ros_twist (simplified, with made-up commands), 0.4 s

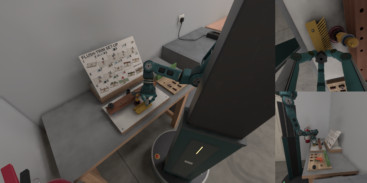R 28 331 56, 0 0 -100, 98 20 0, 25, tips 0 -20 152, 18 10 151, -19 11 152. Base. Camera -474 179 709, 63 28 -72, 36 -93 -5

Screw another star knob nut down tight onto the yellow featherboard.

twist: {linear: {x: -0.004, y: 0.003, z: -0.002}, angular: {x: 0.00, y: 0.00, z: 0.00}}
gripper: {position: 0.010}
thumb: {thumb_x: 0.000, thumb_y: 0.000, thumb_z: 0.000}
index: {index_x: -0.001, index_y: -0.002, index_z: -0.001}
middle: {middle_x: 0.000, middle_y: 0.000, middle_z: 0.000}
cmd_vel: {linear: {x: 0.000, y: 0.000}, angular: {z: 0.000}}
